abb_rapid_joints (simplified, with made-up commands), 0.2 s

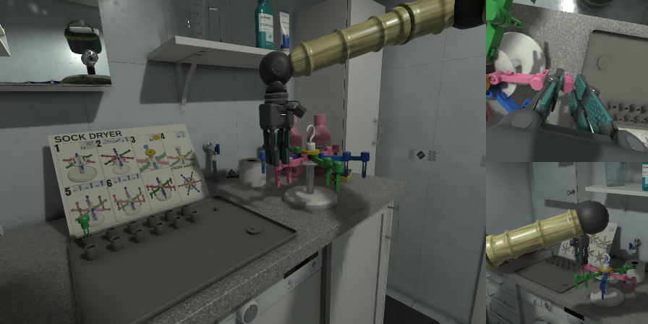R joints 116 51 57 105 102 74 -118, 734 -287 170, 1 0 -100, 24 97 0, 22. Torso joints 752. Base. Camera 326 224 307, 71 -66 -22, -69 -72 -5
MoveAbsJ [116.0,50.9,56.8,105.4,102.0,73.9,-117.9], v10, fine, tool0;
g_MoveTo 21.8;
Set_torso [752.1];
Set_base [0.0,0.0,0.0];

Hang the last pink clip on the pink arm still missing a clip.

MoveAbsJ [115.9,50.9,56.8,105.4,102.1,73.9,-118.0], v10, fine, tool0;
g_MoveTo 33.2;
Set_base [0.1,0.1,0.0];
